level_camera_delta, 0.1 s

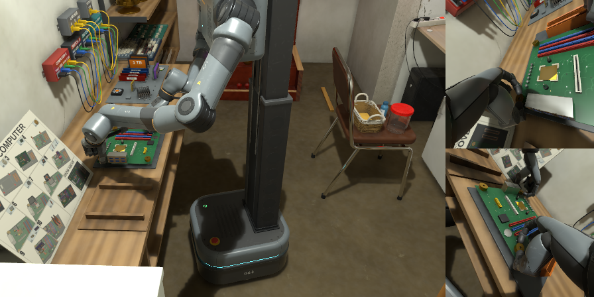R -271 841 1256, -1 100 0, -89 -1 -46, 6, tips 16 31 107, 25 62 109, 6 44 68, -13 41 60. L -449 842 1068, -1 100 0, 62 0 -78, 5, tips 16 -32 107, 25 -62 109, 6 -44 68, -13 -40 60. Base. Camera 872, 0 60 80, 100 0 0

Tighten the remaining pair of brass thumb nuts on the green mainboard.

R501501501500527500494t503516492i499483489m500500497r500501498 L499501499499527500495t504485493i499518489m500500498r500499497 B500500500
